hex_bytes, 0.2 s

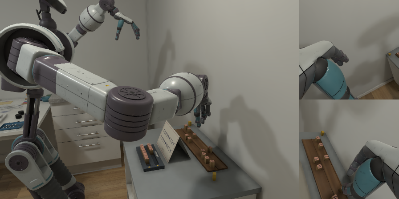R 240 438 1005, -1 100 2, 60 -1 80, 11, tips 22 36 153, 23 81 155, 9 54 93. L -153 35 1559, 0 100 0, -97 0 -22, 119, tips 21 14 152, 30 -130 154, 6 -130 154. Base. Camera 619, -1 30 95, 100 3 0

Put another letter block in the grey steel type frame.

70B8BDA497E77E0AF2E96800800800800800800800800800800800800800800800000800800800800800800800800800800800800
